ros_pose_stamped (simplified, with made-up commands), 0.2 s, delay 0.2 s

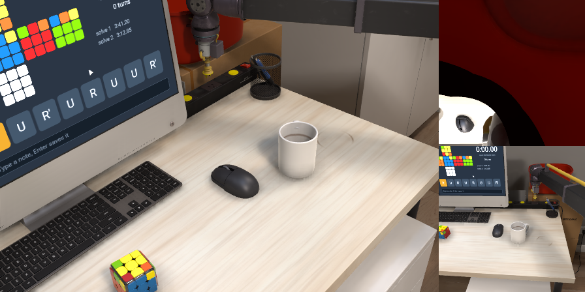R 906 398 76, 0 0 -100, 22 -98 0, 0. Camera 51 1211 698, 58 -57 -59, -72 -69 -5
pose: {position: {x: 0.9062, y: 0.3980, z: 0.0757}, orientation: {x: -0.994, y: -0.111, z: -0.001, w: 0.000}}
gripper: {position: 0.0000}

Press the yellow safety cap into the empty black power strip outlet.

pose: {position: {x: 0.9004, y: 0.3977, z: 0.0669}, orientation: {x: -0.994, y: -0.107, z: -0.001, w: 0.000}}
